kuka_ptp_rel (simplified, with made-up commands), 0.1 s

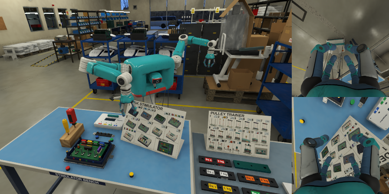R joints 110 93 -109 112 -70 78 97, 392 -411 266, 0 3 -100, -45 90 2, 76, tips 0 -45 123, 45 0 123, 0 45 123, -45 0 123. L joints 63 146 -75 111 -60 83 21, 155 621 324, 1 -1 -100, 76 65 0, 32, tips 0 23 123, 23 0 123, 0 -23 123, -23 0 123. Torso joints 557. Base. Camera 1183 -758 800, -76 46 -45, 53 85 -2

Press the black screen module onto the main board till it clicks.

R: PTP_REL {A1 1.80, A2 -1.67, A3 2.18, A4 1.96, A5 1.78, A6 1.59, A7 1.21}
